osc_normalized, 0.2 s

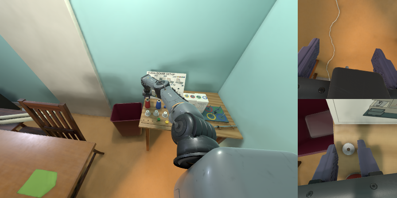R 241 -880 52, 3 -24 -97, -99 -12 0, 35. L 463 -7 9, 0 0 -100, 0 -100 0, 94. Base. Head -86 44. Camera 166 -82 799, 5 -72 -69, -100 -7 0

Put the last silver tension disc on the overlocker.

[0.000, 0.001, -0.069, 0.000, 0.000, 0.000, 0.25, 0.000, 0.000, 0.000, 0.000, 0.000, 0.000, -1.00, 0.000, 0.000, 0.000, 0.000, 0.000]
